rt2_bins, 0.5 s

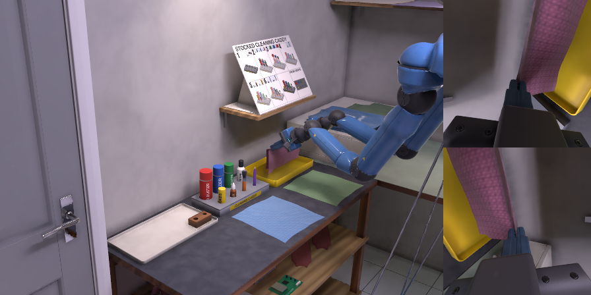R 726 -178 164, 83 2 -56, 56 0 83, 3. L 724 30 165, 82 1 -57, -57 0 -82, 3. Base. Camera -414 1703 938, 61 -71 -36, -76 -66 0

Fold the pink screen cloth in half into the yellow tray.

0 185 129 123 128 116 128 255 185 129 123 128 117 128 241 128 128 128
